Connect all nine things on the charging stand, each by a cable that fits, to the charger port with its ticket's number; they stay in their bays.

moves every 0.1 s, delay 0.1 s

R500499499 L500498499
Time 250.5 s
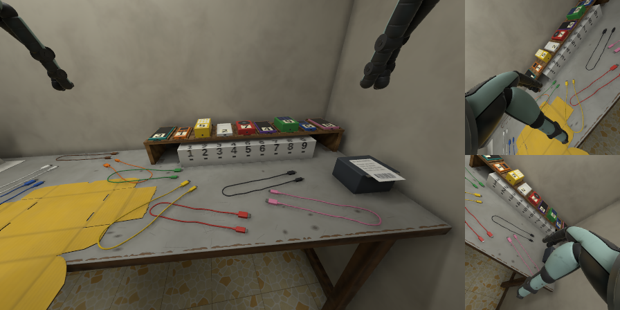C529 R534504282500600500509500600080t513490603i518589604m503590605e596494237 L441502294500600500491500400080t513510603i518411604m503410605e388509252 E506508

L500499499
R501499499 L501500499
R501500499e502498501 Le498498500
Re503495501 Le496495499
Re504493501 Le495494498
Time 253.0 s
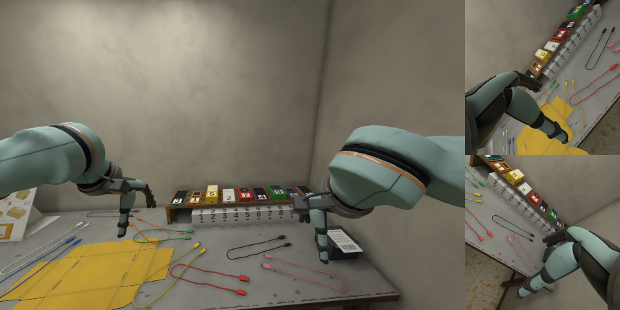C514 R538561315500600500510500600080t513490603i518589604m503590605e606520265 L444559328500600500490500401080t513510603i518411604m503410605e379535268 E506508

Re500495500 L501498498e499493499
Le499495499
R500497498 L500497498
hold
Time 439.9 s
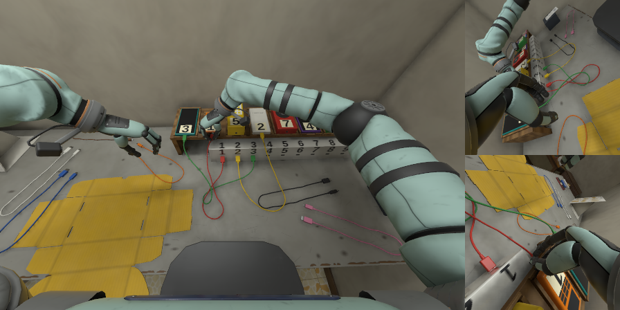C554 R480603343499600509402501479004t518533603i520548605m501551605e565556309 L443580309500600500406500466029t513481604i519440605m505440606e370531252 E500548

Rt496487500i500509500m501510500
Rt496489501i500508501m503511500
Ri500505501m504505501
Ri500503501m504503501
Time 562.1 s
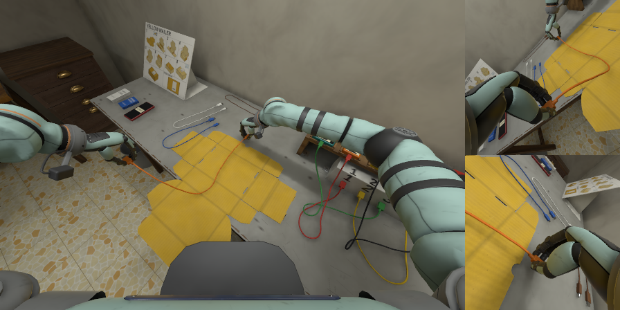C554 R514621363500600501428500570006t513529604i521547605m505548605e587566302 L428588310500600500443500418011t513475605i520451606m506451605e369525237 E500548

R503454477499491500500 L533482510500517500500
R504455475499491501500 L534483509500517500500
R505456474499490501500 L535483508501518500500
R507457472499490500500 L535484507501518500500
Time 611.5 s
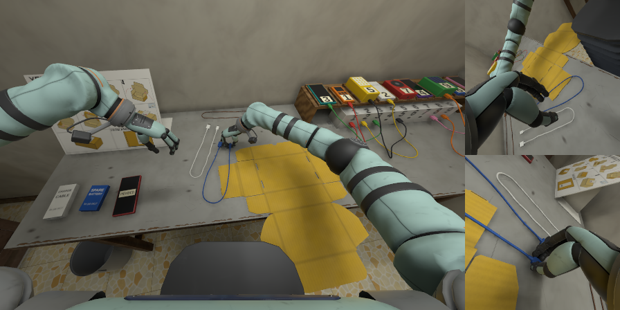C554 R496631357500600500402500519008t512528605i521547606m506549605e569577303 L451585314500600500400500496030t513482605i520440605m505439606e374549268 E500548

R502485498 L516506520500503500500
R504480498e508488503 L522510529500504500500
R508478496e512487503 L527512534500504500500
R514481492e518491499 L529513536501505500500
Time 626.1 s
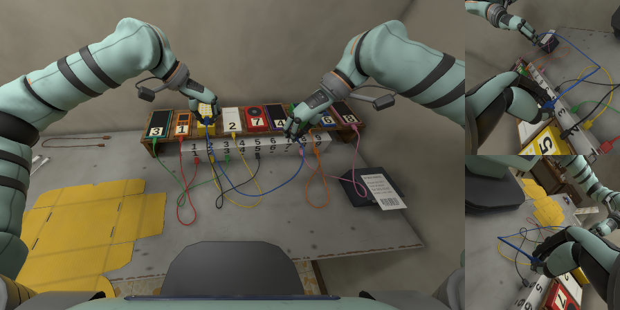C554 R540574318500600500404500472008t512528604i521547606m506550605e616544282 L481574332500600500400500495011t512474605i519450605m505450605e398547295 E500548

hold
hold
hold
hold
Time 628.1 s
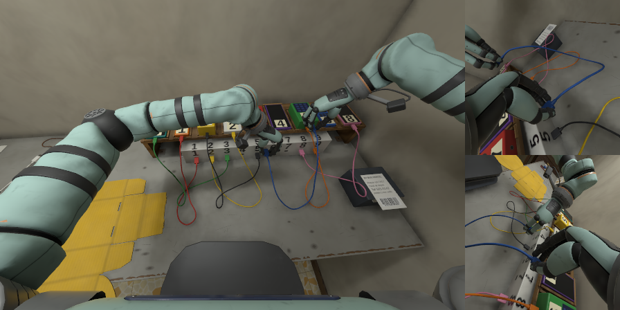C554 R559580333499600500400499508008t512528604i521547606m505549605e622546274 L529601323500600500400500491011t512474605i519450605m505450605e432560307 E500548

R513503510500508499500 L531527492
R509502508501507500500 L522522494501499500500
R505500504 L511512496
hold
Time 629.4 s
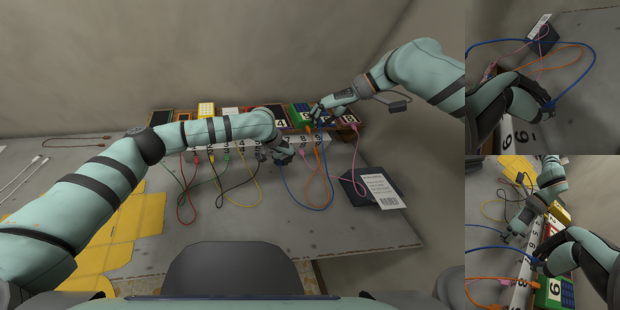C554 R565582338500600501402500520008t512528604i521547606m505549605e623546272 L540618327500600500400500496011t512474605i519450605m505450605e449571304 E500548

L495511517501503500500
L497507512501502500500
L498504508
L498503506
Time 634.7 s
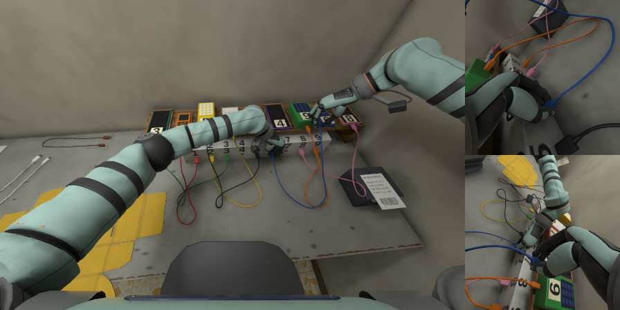C554 R565582338500600501402500520008t512528604i521547606m506549604e623546273 L538623340500600500401500490010t513473605i520451605m506450605e451573303 E500548

Lt500501500i500499500m502500500
Lt500501500m504499500
Lt500501500i500499500m502498500
Lt500502500i500498500m500498500
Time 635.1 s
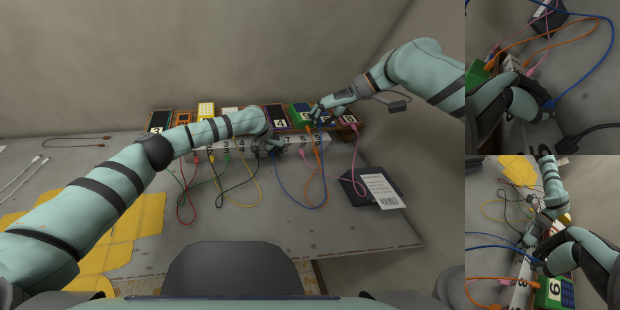C554 R565582338500600501402500520008t512528604i521547606m506549604e623546272 L538624339500600500401500490014t513475605i520448605m505448606e451573303 E500548

Lt500506499i500495499m500495499
Lt500507499i500491499m500492499
Lt500505500i500492500
Lt500502500i500497500m500497500
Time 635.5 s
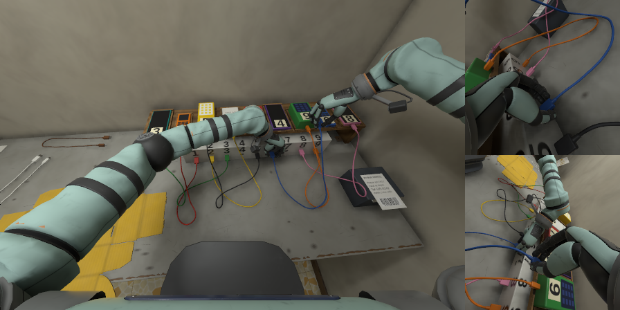C554 R565582338500600501402500520008t512528604i521547606m506549604e623546272 L538624339500600500401500490024t513480604i520443605m506443605e451573303 E500548

hold
Lt500499500i500501500
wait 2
Rt504517494m499494497
hold
L499496498
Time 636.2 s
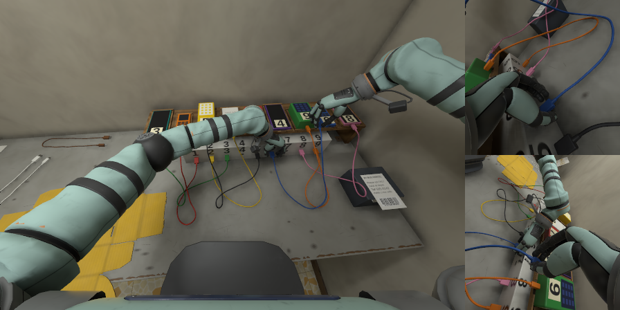C554 R565582338500600501402500520008t513528604i521547606m506549604e623546272 L538624339500600500401500490028t513481604i520440605m506440605e451573303 E500548

R502499499499499500500 L499487493
R505499499499498500500 L498476487
R508499499500496499500 L493466483
R511500498500495499500 L487460480
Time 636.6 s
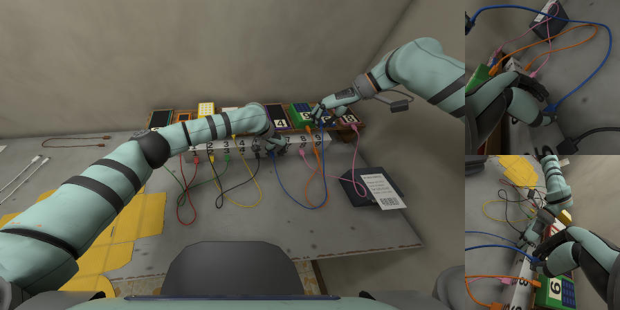C554 R567583338500600500402500518008t513528604i521547606m506549604e623546272 L538616336500600501401500490028t513481604i520440605m506440605e446569305 E500548

R512500498500495500500 L478460481
R512500498500495500500 L470463483499501501500
R512500498500495500500 L466465484
R513500498500495499500 L464466485499502500500
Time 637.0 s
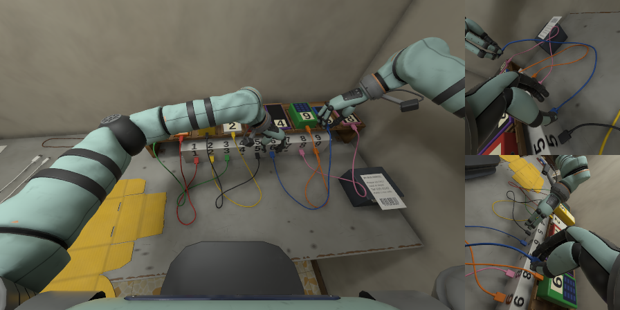C554 R572583338500600500401500511008t513528604i521547606m506549604e623547272 L529602329500600501400500490028t513481604i520440605m506440605e436562307 E500548

R513500497500495499500 L461470487
R512500498500495500500 L457475489499502500500
R512500498500495500500 L454482492499503501500
R513501498500495499500 L452487494499503501500
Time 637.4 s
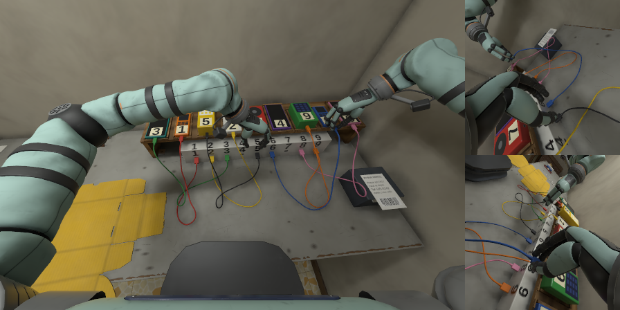C554 R578584337500600500400500503008t513528604i521547606m506549604e624547271 L512589323501600501400501492028t513481604i520440605m506440605e419555305 E500548

R513502498500495499500 L451490495499503500500
R513503498500495500500 L450491496499504500500
R512505498500496500500 L450491497499504501500
R511506498500496499500 L450491496499503501500
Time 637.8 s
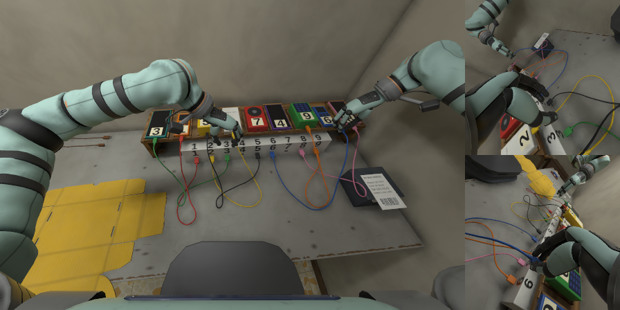C554 R585586337500600500400500495008t513528604i521547606m506549604e624548271 L491585321501600501400501497028t513481604i520440605m506440605e401553297 E500548

R510507498500497499500 L450491496499503501500
R509509498500498500500 L451491496499503501500
R507508498 L458492497499503500500
R505506498500499499500 L469494498
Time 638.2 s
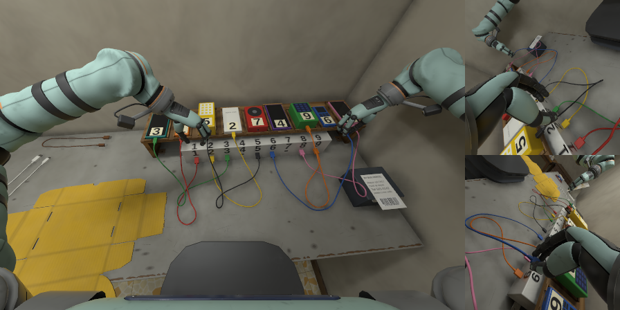C554 R590590337500600500400500490008t513528604i521547606m506549604e624549271 L470581320500600501400500501028t513481604i520440605m506440605e386550285 E500548

L482497499
hold
L499499499
R500499499
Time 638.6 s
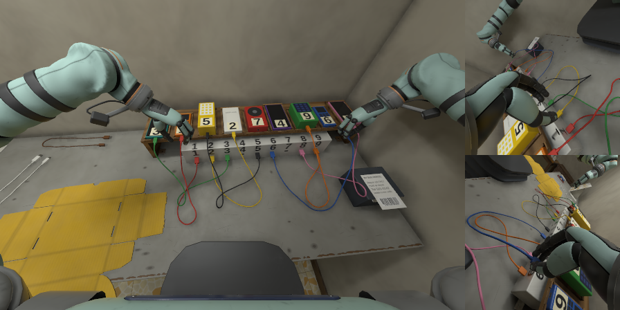C554 R591592337500600500401500490008t513528604i521547606m506549604e624550271 L461580319500600500400500503028t513481604i520440605m506440605e381549280 E500548

R500499500
R500503505
R500507512501500501500
R500511518
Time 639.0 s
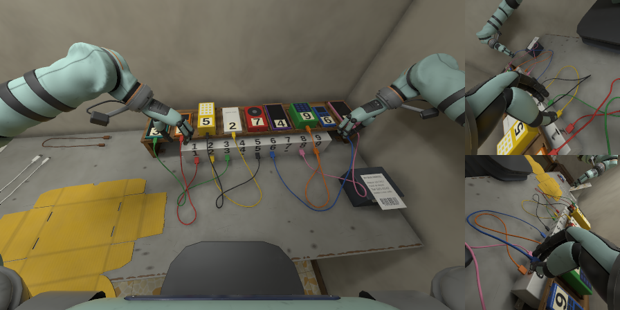C554 R592593338500600500401500490008t513528604i521547606m506549604e623551272 L461580319500600500400500503028t513481604i520440605m506440605e381549280 E500548

R501514521
R501514520
R500511517
R499507512
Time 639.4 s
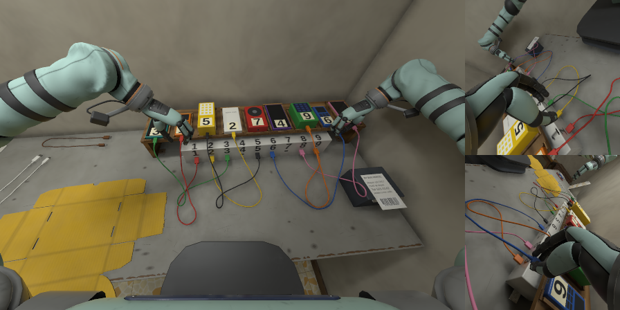C554 R592599347499600500401499489008t513528604i521547606m506549604e617556280 L461580319500600500400500503028t513481604i520440605m506440605e381549279 E500548

R499503508
R499502505
R499501503
R499500501
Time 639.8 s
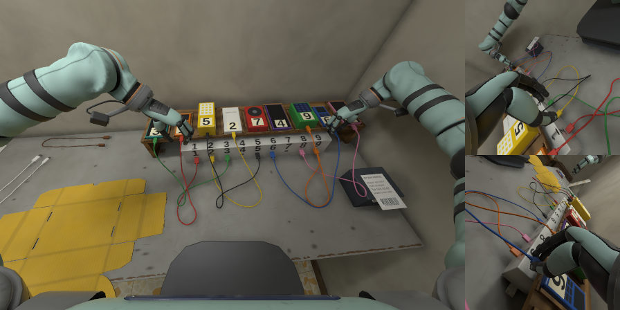C554 R592602352499600500401499489008t513528604i521547606m506549604e613558285 L461580319500600500400500503028t513481604i520440605m506440605e381549279 E500548

hold
hold
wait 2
R500498499
R499498501
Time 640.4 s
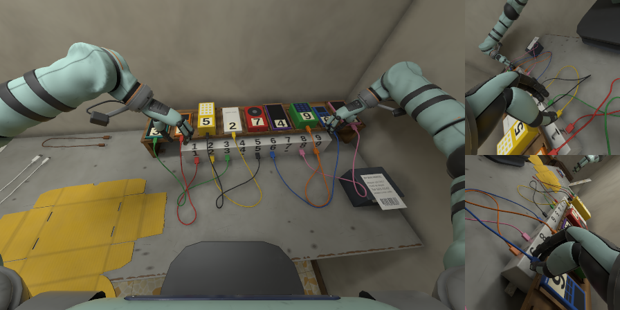C554 R592603352500600500401500490008t513528604i521547606m506549604e613558285 L461580319500600500400500503028t513481604i520440605m506440605e381549279 E500548

R499498503
R500498502t502518494i497489496m499495498
R500498501
hold
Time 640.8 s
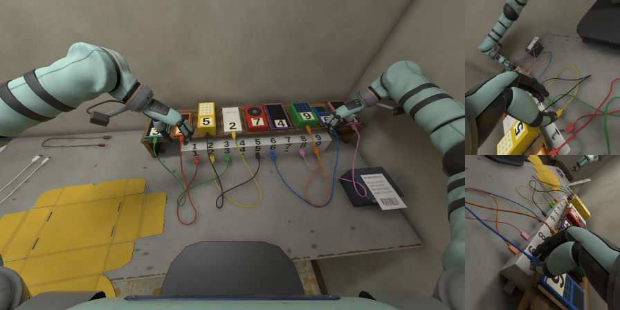C554 R592602354499600500401500490008t513528604i521547606m506549604e611558287 L461580319500600500400500503028t513481604i520440605m506440605e381549279 E500548

R501499500
hold
hold
hold
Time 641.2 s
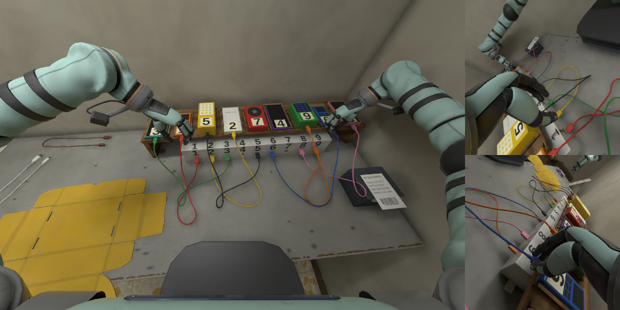C554 R592603354499600500401499489008t513528604i521548606m506550605e611558287 L461580319500600500400500503028t513481604i520440605m506440605e381549280 E500548

R500498501t504523490i496485493m499490495
R500499502500499500500t504525489i496484493m499489495
R499499503e491504508
R499499504500499500500e491505508
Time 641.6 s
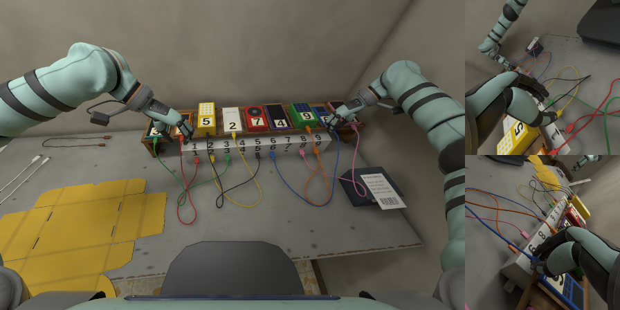C554 R592603355499600500401500489007t513529604i521548606m506550605e610558288 L461580319500600500400500503028t513481604i520440605m506440605e381549280 E500548

Ri495484493
hold
hold
hold
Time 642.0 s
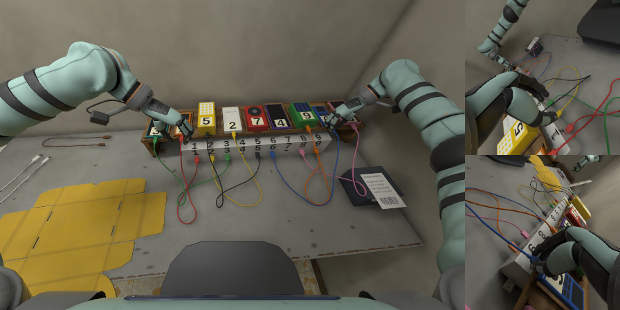C554 R592602355500600500401500488007t514529604i522548606m506550605e608559290 L461580320500600500400500503028t513481604i520440605m506440605e381549280 E500548

R499499502500501500500t503529486i494482491m498487494
R498499504500502500500t504533482i494479490m498485492
R498499505m498484492
R498499505501501500500t504534481i492479489m500484491
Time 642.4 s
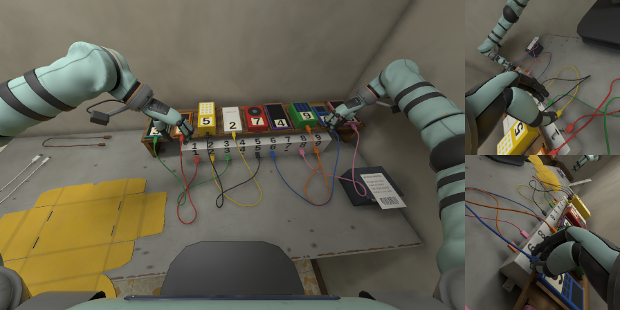C554 R592602356500600500401500489007t514529604i523547606m504550605e608559290 L461580320500600500400500503028t513481604i520440605m506440605e381549280 E500548

R499499506t503533482m502484491
R499499507i495479490
R500499506
R501500506
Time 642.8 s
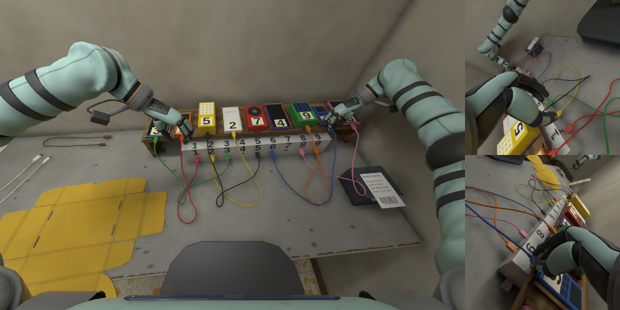C554 R592602357500600500401500489006t515529604i521548606m503549605e607559292 L461580320500600500400500503028t513481604i520440605m506440605e381549281 E500548

R498500506e495503504
R496500506e495505503
hold
hold
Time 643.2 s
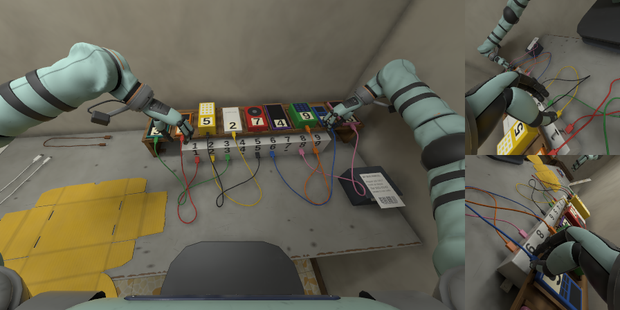C554 R592603358500600500401500489006t515529604i521548606m503548605e606560293 L461580320500600500400500503028t513481604i520440605m506440605e381549282 E500548

hold
R498499503
R498499500
R498499499
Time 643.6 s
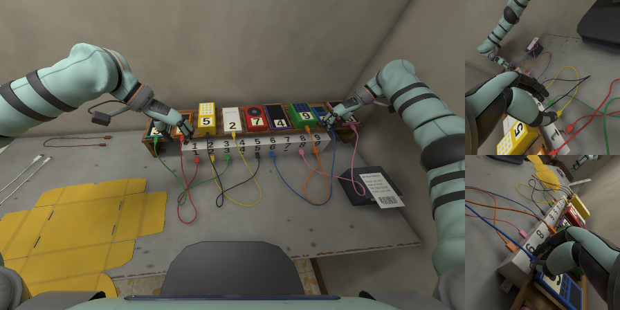C554 R591603357500600501401500489006t515529604i521548606m503548604e607561291 L461580320500600500400500503028t513481604i520440605m506440605e381549281 E500548

R498499498
R499499498
hold
hold
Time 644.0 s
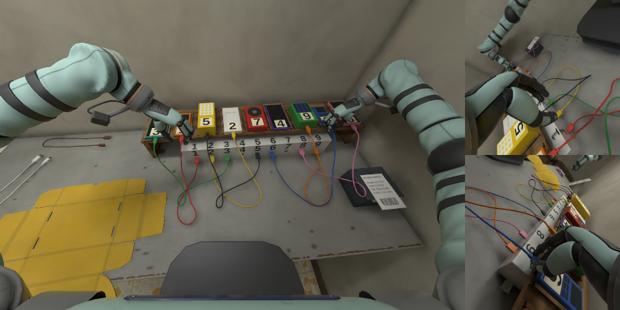C554 R591603355500600501401500489006t514529604i521548606m502548604e608561289 L461580320500600500400500503028t513481604i520440605m506440605e381549280 E500548

Rt502518493i498489496m502492496
Rt501500500i500499500m501500500
Rt500499500i500501500m500501500
Rt499499500i499502500m499502500
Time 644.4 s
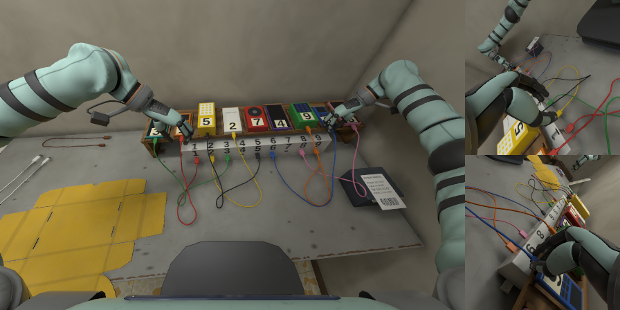C554 R591603355500600500401500490008t514528605i521549606m503548605e609561288 L461580319500600500400500503028t513481604i520440605m506440605e381549279 E500548

Rt499499500i499502500m499502500
Rt500498500i500503500m499503500
Rt500493499i500510499m500510500
Rt499492499m501515500
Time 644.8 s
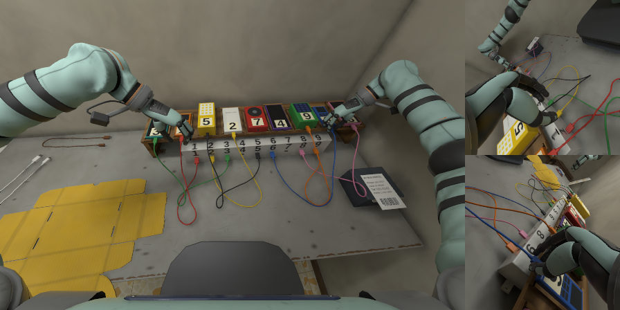C554 R591603355500600500401500490013t514525605i520551607m502550605e609561288 L461580319500600500400500503028t513481604i520440605m506440605e381549279 E500548

Rt499495500m502515500
Rm502512500
Ri499500500m503508501
Rm503504501
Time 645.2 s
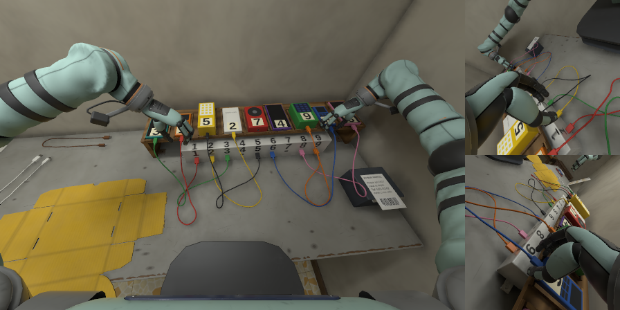C554 R591603355500600500401500490031t513519604i520560606m504565604e609561288 L461580319500600500400500503028t513481604i520440605m506440605e381549279 E500548

Ri500499500m503502501
Rm502500501
Rm500496501
Rm498493501
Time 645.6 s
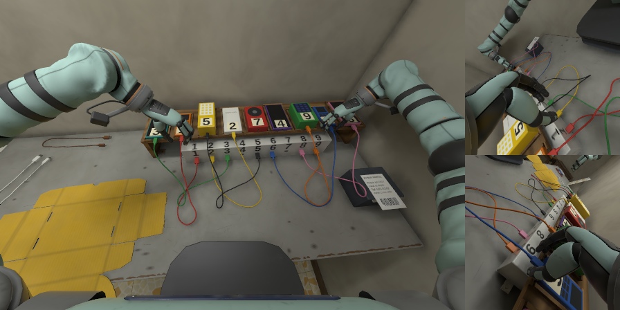C554 R591603355500600500401500490032t513519605i520559606m507569605e609561288 L461580319500600500400500503028t513481604i520440605m506440605e381549279 E500548

Rm498492500
hold
R500493496m499496499
R500482491499500500500
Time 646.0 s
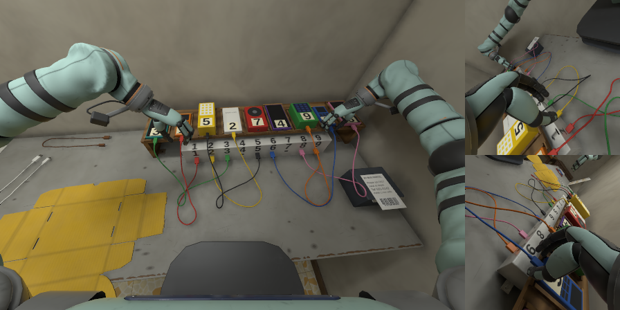C554 R591602355500600500401500490028t513519605i520559606m505560605e610561288 L461580319500600500400500503028t513481604i520440605m506440605e381549279 E500548

R496472485499501500500
R489467478500502500500m501500500
R478472474500502500500
R467481473500503500500m500501500
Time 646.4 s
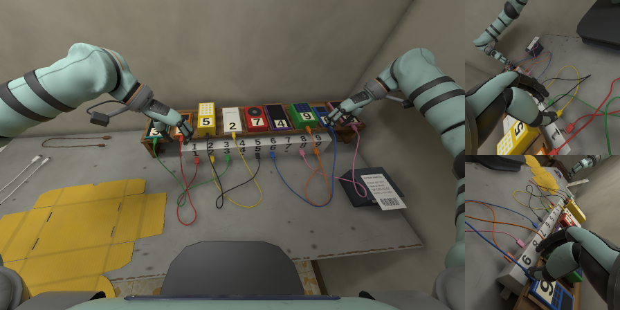C554 R589592349501600500400501491028t513519605i520559606m505559605e615557282 L461580319500600500400500503028t513481604i520440605m506440605e381549279 E500548

R461488473499504501500
R459492474499505501500
R459492475499505501500
R459491474500506502500
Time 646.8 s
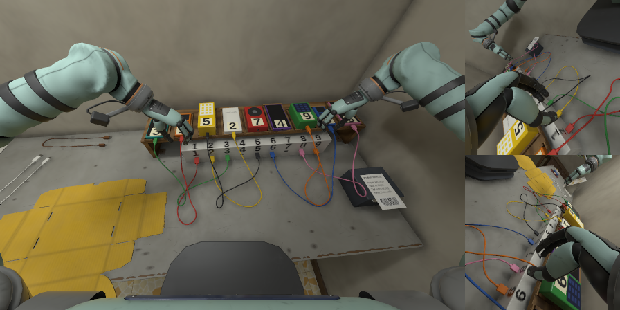C554 R571586336502600500400502498028t513519605i520559606m505560605e622555274 L461580319500600500400500503028t513481604i520440605m506440605e381549280 E500548

R458491474500506502500
R459491474500506501500
R459491474500506501500
R459491474499506501500
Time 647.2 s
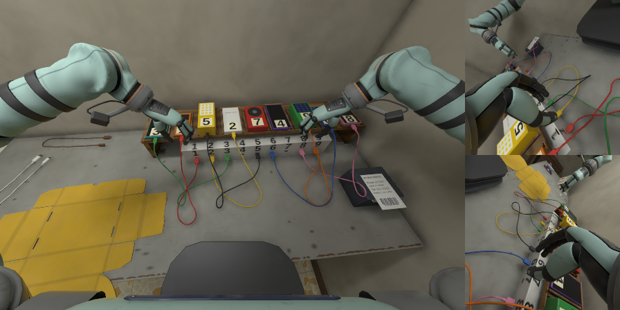C554 R555583327501600500400501507028t513519605i520559606m505560605e623553272 L461580319500600500400500503028t513481604i520440605m506440605e381549280 E500548

R462492477499506501500
R469493481500505501500
R480495486500503501500
R491497493
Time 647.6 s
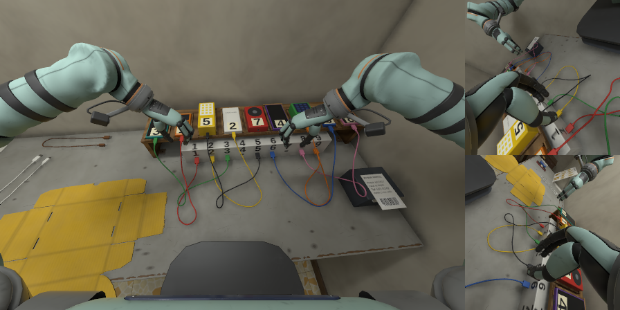C554 R539580316501600500401501516028t513519605i520559606m505560605e621551276 L461580319500600500400500503028t513481604i520440605m506440605e381549280 E500548

hold
hold
hold
hold
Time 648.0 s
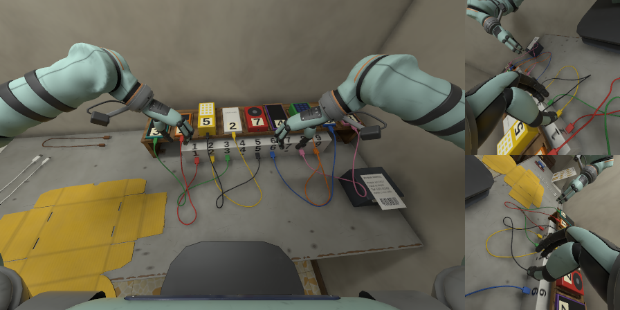C554 R537580315500600500401500516028t513519605i520559606m505560605e621551276 L461580319500600500400500503028t513481604i520440605m506440605e381549280 E500548

hold
B493502500
B481505499
B469507498
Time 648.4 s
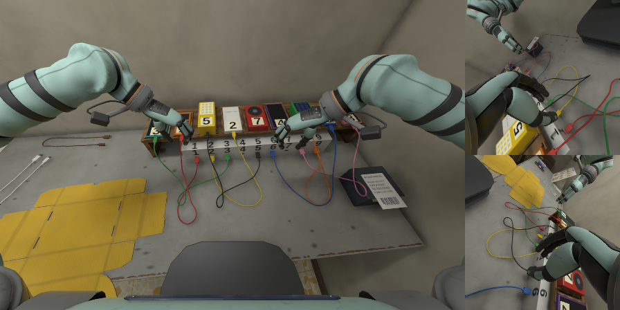C554 R537580314500600499401500516028t513519605i520559606m505560605e621551275 L461580319500600499400500503028t513481604i520440605m506440605e381548278 E500548

B459510498
B450513498
B444514498
B441514497
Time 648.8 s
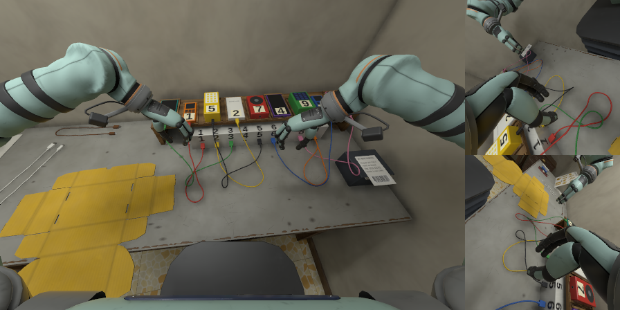C554 R537580314500600500401500516028t513519605i520559606m505560605e622551279 L461580319500600500400500503028t513481604i520440605m506440605e381548282 E500548

B443514497
B447513498
B454511498
B463509498
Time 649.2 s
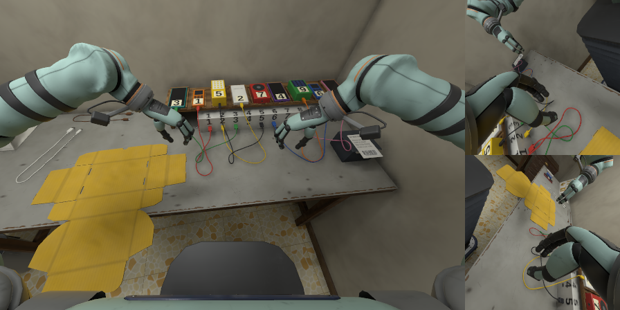C554 R537580316500600500401500516028t513519605i520559606m505560605e622552280 L461580320500600500400500503028t513481604i520440605m506440605e382549283 E500548

B475506499
B488503500
B497503500
B499508499
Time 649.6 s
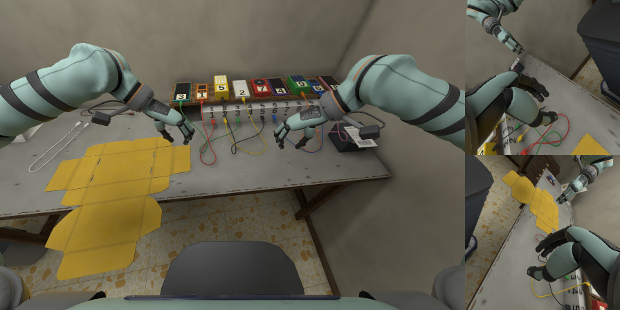C554 R537580316500600500401500516028t513519605i520559606m505560605e621552279 L462580320500600501400500503028t513481604i520440605m506440605e382549282 E500548

B498514498
B497521497
B496528497
B495534497
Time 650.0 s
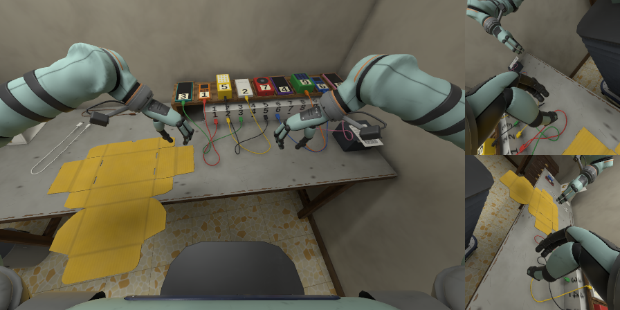C554 R537580315500600499401500516028t513519605i520559606m505560605e621551276 L461580319500600500400500503028t513481604i520440605m506440605e381549279 E500548

B494539496
B493545495
B492550494
B491554494
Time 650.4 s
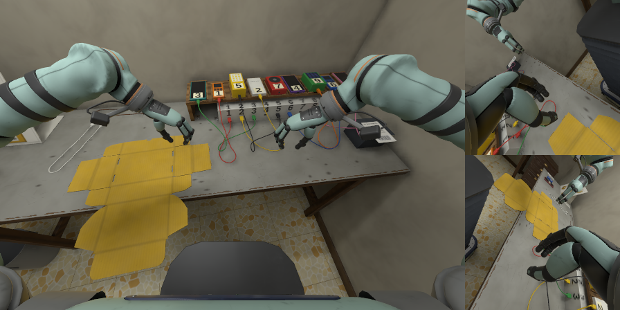C554 R537580315500600499401500516028t513519605i520559606m505560605e623552277 L461580319500600500400500503028t513481604i520440605m506440605e383549279 E500548

B490558494
B490562493
B490565493
B489567493
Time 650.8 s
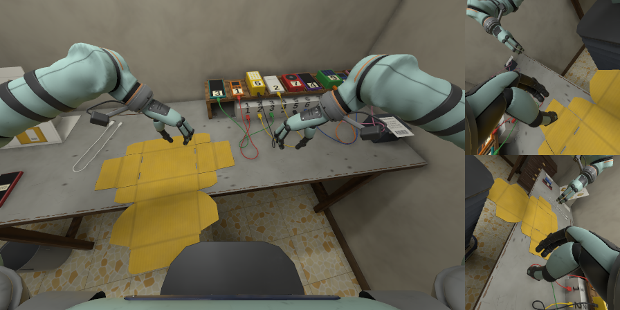C554 R537580315500600500401500516028t513519605i520559606m505560605e624552278 L461580319500600500400500503028t513481604i520440605m506440605e384549280 E500548

B489569492
B489570492
B489569493
B489568493
